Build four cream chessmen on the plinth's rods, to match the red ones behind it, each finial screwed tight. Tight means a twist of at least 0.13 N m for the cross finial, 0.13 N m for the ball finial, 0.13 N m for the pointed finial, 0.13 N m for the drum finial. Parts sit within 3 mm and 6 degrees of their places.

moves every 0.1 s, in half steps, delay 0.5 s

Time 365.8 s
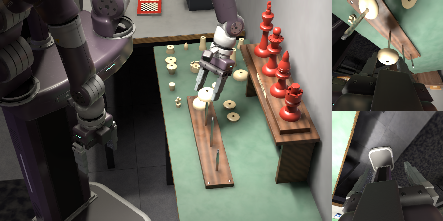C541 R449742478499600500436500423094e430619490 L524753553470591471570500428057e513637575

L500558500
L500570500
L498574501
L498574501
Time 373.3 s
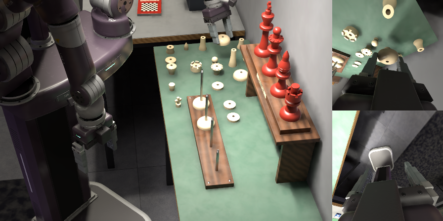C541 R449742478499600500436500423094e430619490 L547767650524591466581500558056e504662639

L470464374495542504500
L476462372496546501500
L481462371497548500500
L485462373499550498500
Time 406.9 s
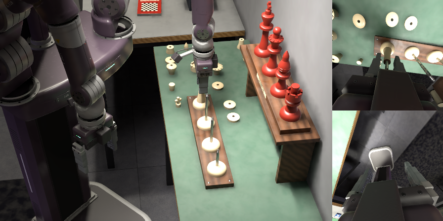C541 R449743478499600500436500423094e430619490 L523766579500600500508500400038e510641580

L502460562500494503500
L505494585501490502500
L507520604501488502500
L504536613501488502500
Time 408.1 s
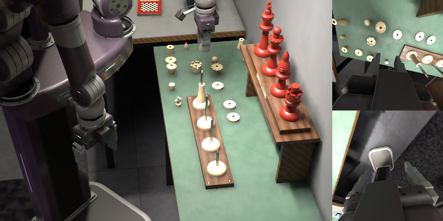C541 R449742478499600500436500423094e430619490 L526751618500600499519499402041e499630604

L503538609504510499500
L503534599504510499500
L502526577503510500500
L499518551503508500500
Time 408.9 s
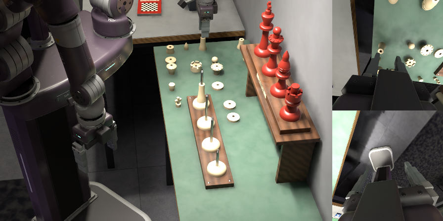C541 R449742479500600500436500423094e430619490 L530769666500600499509499400044e502654634

L499502498
L498516497
L495530494
L495536494
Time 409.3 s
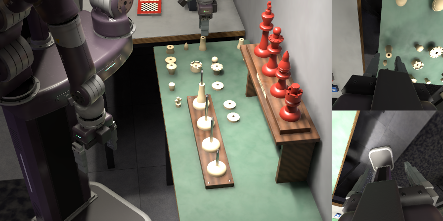C541 R449742478499600500436500423094e430619490 L530771671500600500507500400044e502659638

L496534495
L498526497
L498516497
hold
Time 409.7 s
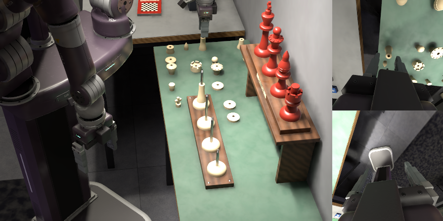C541 R449742479499600500436500423094e430619490 L530773670500600500507500400044e502660638

hold
hold
L500498500500500500469
hold
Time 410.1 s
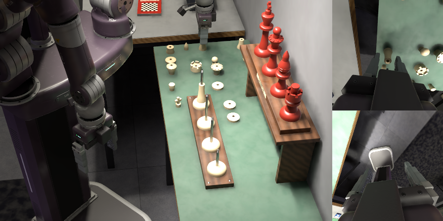C541 R449742479499600500436500423094e430619490 L530780670499600500507500400044e503665639

hold
hold
hold
L497498500500500497493
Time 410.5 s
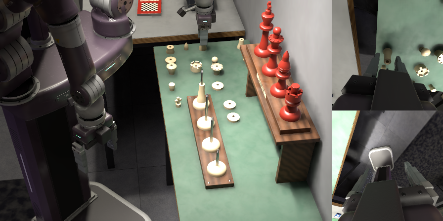C541 R449742478499600500436500423094e430619490 L530781669500600500507500400044e503666639

L497498500500500497504
L499498498500500500500
hold
hold
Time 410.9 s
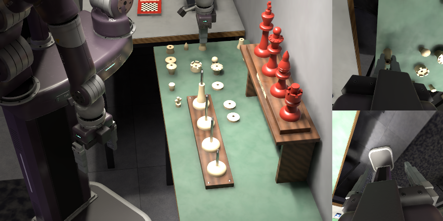C541 R449742479499600500436500423094e430619490 L530781670499600500507500400018e503666639

hold
L498476494
L499454486
L505434464
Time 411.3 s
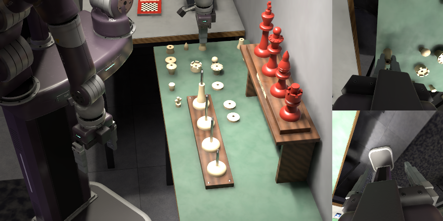C541 R449742479499600500436500423094e430619490 L530781670500600500507500400018e503666639

L509426440498496501500
L515430415498492501500
L519442394498488501500
L521452383498490501500
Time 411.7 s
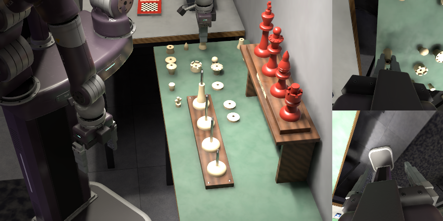C541 R449742479499600500436500423094e430619490 L530778669500600500507500400018e503664639

L520460378497492500500
L515466379497494500500
L513468379497496500500
L509468377497496500500
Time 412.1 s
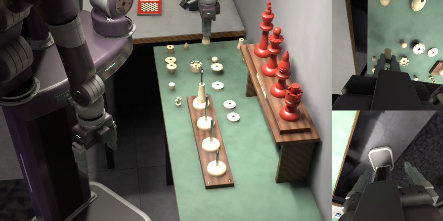C541 R449742478499600500436500423094e430619490 L532764655500600501511501401018e503650630

L503468374
L497468376496500501500
L492468375
L487468376496502501500
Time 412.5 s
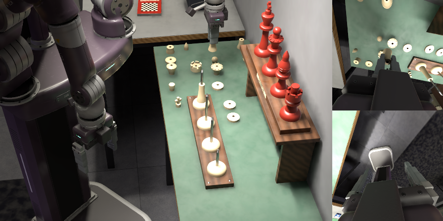C541 R449742478499600500436500423094e430619490 L536755629500600502517501401018e505638613

L484468378497504500500
L480468376497504500500
L479470378496506501500
L479470382497506502500
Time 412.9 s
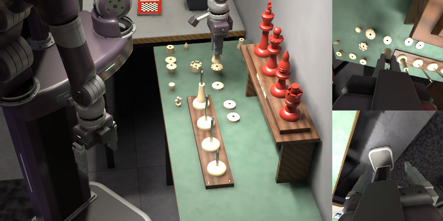C541 R449742478499600500436500423094e430619490 L536749603500600501518501402018e504631597

L480472392497504502500
L485478418496504501500
L488484446
L494492472
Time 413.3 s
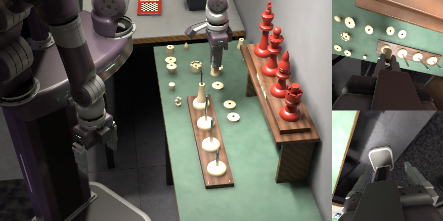C541 R449743478499600500436500423094e430619490 L533742577501600501516501401018e499625581

hold
L498498501500500500500
L498498501
hold
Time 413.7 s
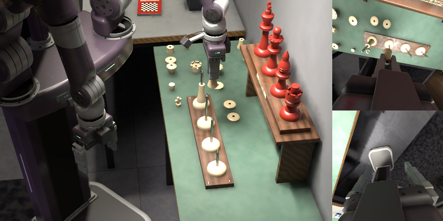C541 R449743478499600500436500423094e430619490 L529737556500600501512500401018e493622571

L496500501
L488510501
L480522503
L481522502
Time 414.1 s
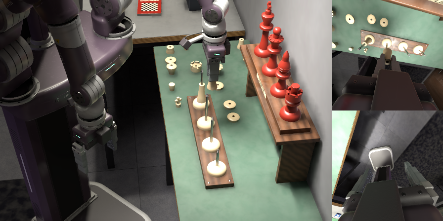C541 R449743478499600500436500423094e430619490 L529737554500600500512500401018e493621569

L487516503
L493508501
L496502501
hold
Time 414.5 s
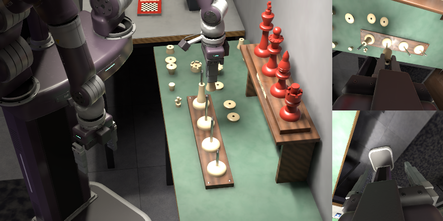C541 R449743478499600500436500423094e430619490 L528738554500600500512500401018e493622569

L498498501
hold
hold
hold
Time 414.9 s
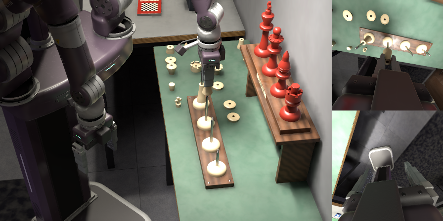C541 R449743478499600500436500423094e430619490 L526742555500600500512500401018e494624568

L498502501
L498506501
L498506501
L497506500
L497508500
L498508501
L498508501
